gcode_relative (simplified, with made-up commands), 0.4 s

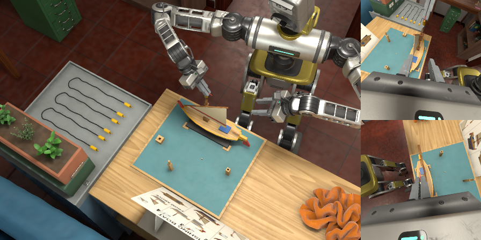R 326 -241 322, 13 55 -82, 97 -23 0, 2. L 336 -35 332, -6 -81 -58, -100 7 0, 40. Base. Camera 1104 57 1681, -41 -23 -88, -35 93 -8

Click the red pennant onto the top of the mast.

T1 G91 G1 X0.0 Y-0.2 Z-7.0 A0.0 B0.0 C0.0 S0.0
